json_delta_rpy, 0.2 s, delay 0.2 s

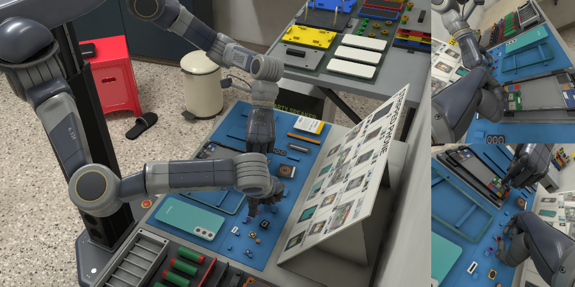R 558 -95 14, 0 -12 -99, -3 99 -12, 7, tips 18 31 107, 18 63 108, 6 43 74, -10 40 66, -22 39 59. L 480 41 42, -6 -8 -99, -34 94 -5, 0, tips 21 -44 80, 17 -48 125, 6 -43 74, -10 -40 66, -22 -39 60. Base. Camera 798 -706 834, -36 64 -67, 89 46 -5

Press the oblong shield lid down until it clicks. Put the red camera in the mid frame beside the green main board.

{"right": {"rotation": {"roll": -0.1, "pitch": -0.2, "yaw": 0.2}}}
